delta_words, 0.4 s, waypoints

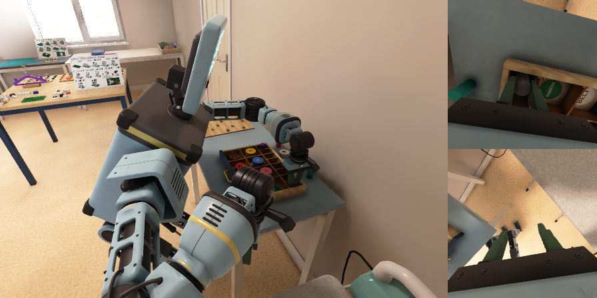R 53 539 365, 0 100 0, -24 0 -97, 63. L 292 678 771, 0 100 0, -95 0 -30, 28. Base. Camera 720, -1 54 84, 100 2 0

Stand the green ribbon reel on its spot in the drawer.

L up 2 tipaway 0 open 15 B500500500
